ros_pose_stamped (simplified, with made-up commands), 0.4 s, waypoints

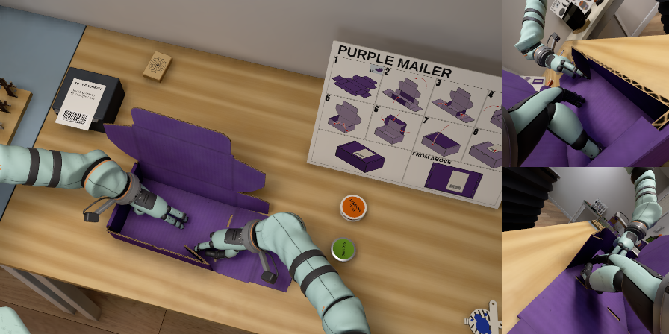R 467 -109 1, -11 16 -98, -7 98 17, 0, tips 28 66 79, 24 91 102, 5 34 54. L 497 39 13, 8 -2 -100, -3 100 -2, 81, tips 13 10 102, 18 -89 104, 4 -90 105. Base. Camera 132 -304 1346, 37 14 -92, 32 -95 -1
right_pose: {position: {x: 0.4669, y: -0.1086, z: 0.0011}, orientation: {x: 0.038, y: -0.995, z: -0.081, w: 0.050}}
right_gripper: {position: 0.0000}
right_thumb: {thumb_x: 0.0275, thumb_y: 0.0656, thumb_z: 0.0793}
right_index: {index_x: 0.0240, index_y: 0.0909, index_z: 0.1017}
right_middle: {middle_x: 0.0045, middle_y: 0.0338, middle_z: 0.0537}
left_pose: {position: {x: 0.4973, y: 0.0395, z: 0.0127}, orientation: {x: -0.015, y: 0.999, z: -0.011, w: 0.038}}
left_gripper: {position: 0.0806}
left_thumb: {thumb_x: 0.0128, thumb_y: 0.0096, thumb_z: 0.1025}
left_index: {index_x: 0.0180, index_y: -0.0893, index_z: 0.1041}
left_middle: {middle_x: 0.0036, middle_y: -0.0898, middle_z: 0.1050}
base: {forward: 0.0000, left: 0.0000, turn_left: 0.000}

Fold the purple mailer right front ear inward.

right_pose: {position: {x: 0.4821, y: -0.1525, z: 0.0043}, orientation: {x: -0.086, y: -0.993, z: -0.077, w: 0.013}}
right_thumb: {thumb_x: 0.0280, thumb_y: 0.0656, thumb_z: 0.0795}
right_index: {index_x: 0.0244, index_y: 0.0923, index_z: 0.1022}
right_middle: {middle_x: 0.0046, middle_y: 0.0338, middle_z: 0.0536}
left_pose: {position: {x: 0.4975, y: 0.0404, z: 0.0027}, orientation: {x: -0.016, y: 0.999, z: -0.004, w: 0.035}}
left_gripper: {position: 0.0712}
left_thumb: {thumb_x: 0.0137, thumb_y: 0.0048, thumb_z: 0.1034}
left_index: {index_x: 0.0180, index_y: -0.0885, index_z: 0.1044}
left_middle: {middle_x: 0.0016, middle_y: -0.0848, middle_z: 0.1080}
